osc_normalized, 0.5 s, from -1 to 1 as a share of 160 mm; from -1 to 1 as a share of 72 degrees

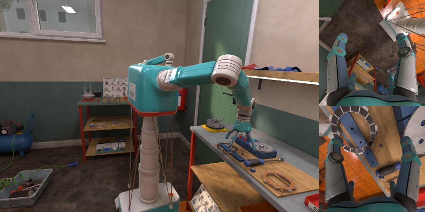R 334 -493 86, 0 0 -100, 16 -99 0, 126, tips 0 -80 119, 80 0 119, 0 79 119, -79 0 119. L 299 363 330, 0 0 -100, 0 -100 0, 126, tips 0 73 123, 73 0 123, 0 -73 123, -73 0 123. Base. Camera -366 -1096 482, 36 90 -24, 93 -36 3

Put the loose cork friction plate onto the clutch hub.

[0.003, -0.718, 0.020, -0.001, 0.006, -0.190, -1.00, 0.000, 0.000, 0.000, 0.000, 0.000, 0.000, 0.000, 0.000, 0.000, 0.000, 0.000, 0.000, 0.000, 0.000, 0.000, 0.000, 0.000, 0.000, -1.00, 0.000, 0.000, 0.000, 0.000, 0.000, 0.000, 0.000, 0.000, 0.000, 0.000, 0.000, 0.000, 0.000, 0.000, 0.000]
